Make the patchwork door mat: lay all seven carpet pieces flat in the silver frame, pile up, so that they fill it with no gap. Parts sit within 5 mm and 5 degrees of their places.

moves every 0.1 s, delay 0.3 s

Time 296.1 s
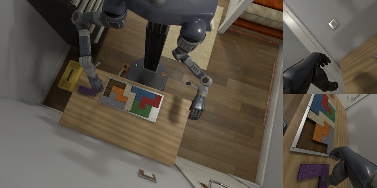C578 R413763323460591489567520429068t515505624i521588626m504588625r487589621l472591609e401712422 L582748270482580443527560575068t515494624i521412626m504412625r487411621l472409608e570749382

R497495505496486506500e512511507
R498496504496487505500e511510507
R498496503497489505500e510510505
R499496503497491504500e508508503
R500497502497493504500e506506503
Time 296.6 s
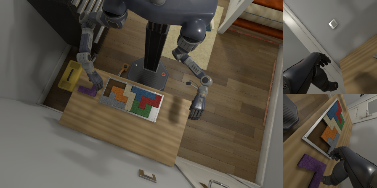C578 R411760325456585470583525449068t515505624i521588626m504588625r487589621l472591609e408719427 L582748270482580443527560575068t515494624i521412626m504412625r487411621l472409608e570749382

R500497502498495503500
R499498502499497502500e503502501
hold
hold
hold
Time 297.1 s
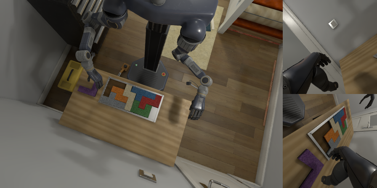C578 R410758326456580460587528460068t515505624i521588626m504588625r487589621l472591609e411722429 L582748270482580443527560575068t515494624i521412626m504412625r487411621l472409608e569749382

R500500500502500498500
R499502499504500496500
R497504497507500492500
R496505496510500490500
R495505495512501489500
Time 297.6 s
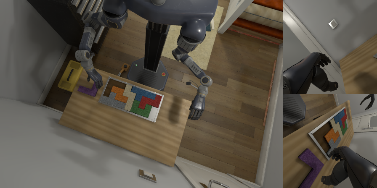C578 R410759326457582461588528461068t515505624i521588626m504588625r487589621l472591609e410722427 L582748270482580443527560575068t515494624i521412626m504412625r487411621l472409608e570749382

R495506495512501489500
R495506495511500489500
R495506496511500489500
R495507496511501489500
R495508495512501489500
